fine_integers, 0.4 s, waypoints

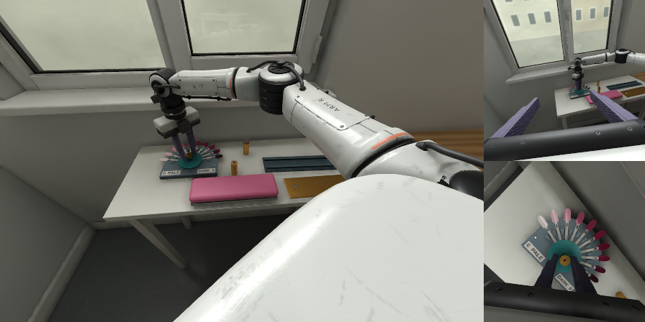R 607 -183 53, 0 0 -100, 10 -100 0, 35. L 327 237 367, 70 -64 -32, -67 -74 2, 128. Base. Head -40 45. Camera 133 -52 466, 55 -45 -71, -64 -77 0
60735,-18327,5306,31374,1569,-3,3521,32726,23736,36699,21122,-7959,14971,12800,0,0,0,-6910,7829

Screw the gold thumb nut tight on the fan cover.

60812,-18404,5259,30822,6058,8,3521,32726,23713,36719,21124,-7959,14970,12800,-10,6,-1,-6888,7823
